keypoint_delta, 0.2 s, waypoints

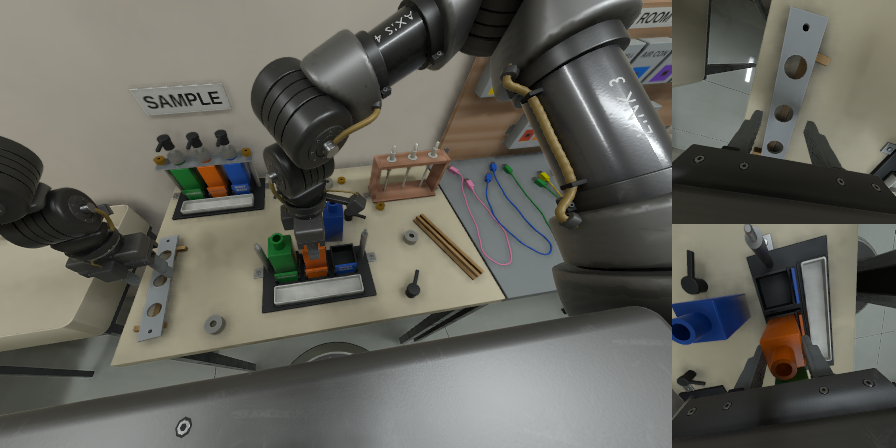R -50 408 244, 0 100 0, 16 0 -99, 47. L -405 463 195, 0 100 0, 97 0 26, 59. Base. Camera 1315, 0 81 58, 100 0 0

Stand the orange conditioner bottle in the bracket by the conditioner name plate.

R500500500499500508501500492 L500500500 B499500500
